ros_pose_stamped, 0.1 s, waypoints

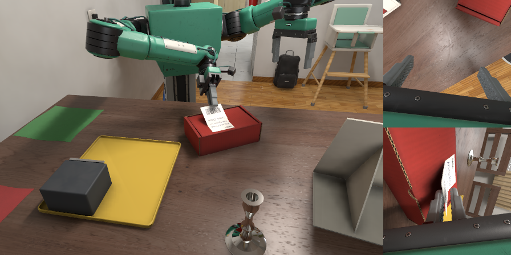R 546 -3 113, 85 -11 -52, 53 15 84, 12. L 601 224 259, 10 3 -99, -95 -29 -10, 110. Base. Camera 1264 -242 504, -82 18 -54, 23 97 -2
right_pose: {position: {x: 0.5455, y: -0.0027, z: 0.1126}, orientation: {x: 0.588, y: 0.643, z: 0.281, w: 0.403}}
right_gripper: {position: 0.0123}
left_pose: {position: {x: 0.6014, y: 0.2240, z: 0.2590}, orientation: {x: -0.803, y: 0.594, z: -0.032, w: 0.041}}
left_gripper: {position: 0.1097}
base: {forward: 0.0000, left: 0.0000, turn_left: 0.000}

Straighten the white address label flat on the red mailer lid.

right_pose: {position: {x: 0.5429, y: -0.0037, z: 0.1126}, orientation: {x: 0.588, y: 0.645, z: 0.277, w: 0.402}}
left_pose: {position: {x: 0.6015, y: 0.2236, z: 0.2590}, orientation: {x: -0.803, y: 0.593, z: -0.033, w: 0.041}}
